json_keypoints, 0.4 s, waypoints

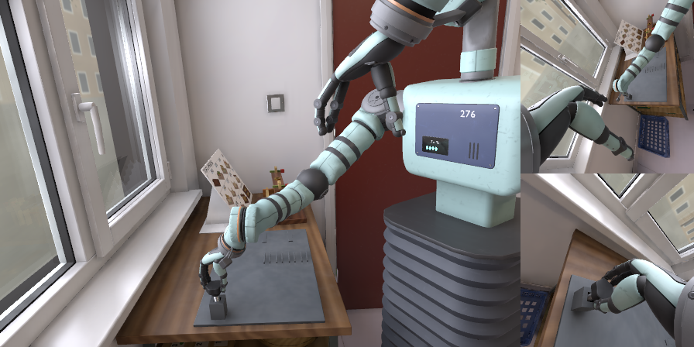R 606 -215 93, 0 0 -100, 53 -85 0, 35, tips 11 21 106, 20 69 107, 2 68 110. L 479 140 494, 0 0 -100, -34 94 0, 81, tips 13 10 103, 18 -89 104, 3 -90 105. Base. Camera 772 461 557, -40 -88 -27, -90 43 -8
{"right": {"points": [605.5, -215.5, 213.0, 591.4, -192.0, 93.0, 620.3, -238.8, 93.0], "thumb": [10.6, 20.7, 105.6], "index": [20.3, 68.5, 107.4], "middle": [1.8, 68.3, 109.5]}, "left": {"points": [479.4, 140.4, 614.0, 462.0, 187.7, 494.1, 496.3, 93.1, 494.0], "thumb": [12.7, 10.3, 103.3], "index": [17.8, -89.0, 104.3], "middle": [3.4, -89.5, 105.2]}, "base": [0.0, 0.0, 0.000]}

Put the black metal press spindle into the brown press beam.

{"right": {"points": [597.6, -224.5, 277.1, 587.0, -207.2, 157.2, 609.0, -241.1, 157.1], "thumb": [11.3, 30.7, 103.8], "index": [20.4, 63.5, 107.2], "middle": [2.4, 63.6, 108.4]}, "left": {"points": [479.8, 140.1, 614.0, 462.5, 187.5, 494.1, 496.7, 92.9, 493.9]}}
